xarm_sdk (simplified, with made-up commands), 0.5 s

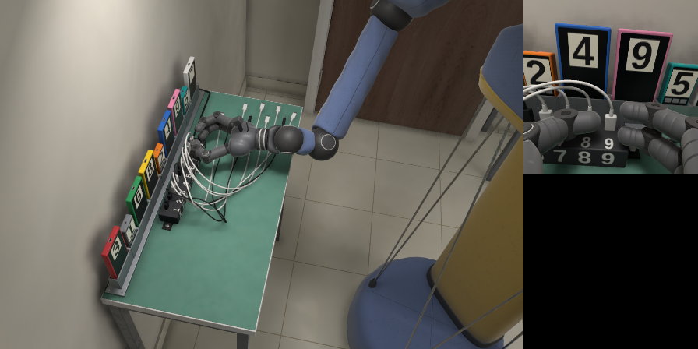R 645 -564 861, 78 -58 -23, -59 -81 2, 20, tips 0 -23 160, 15 19 161, -15 19 160. Base. Camera 896 324 1889, -28 -54 -79, -91 41 4
arm.set_servo_cartesian([645.4, -563.6, 860.9, 175.5, -76.9, -31.8])
arm.set_gripper_position(113)
arm.move_thumb(0.0, -23.4, 159.6)
arm.move_index(15.2, 19.5, 160.5)
arm.move_middle(-15.2, 19.1, 160.0)
base.move(0.0, 0.0, 0.0)

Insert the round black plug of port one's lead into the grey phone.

arm.set_servo_cartesian([607.5, -545.7, 905.6, 166.3, -72.7, -8.7])
arm.set_gripper_position(98)
arm.move_thumb(0.0, -21.0, 158.4)
arm.move_index(15.2, 19.4, 159.9)
arm.move_middle(-15.2, 19.0, 159.7)
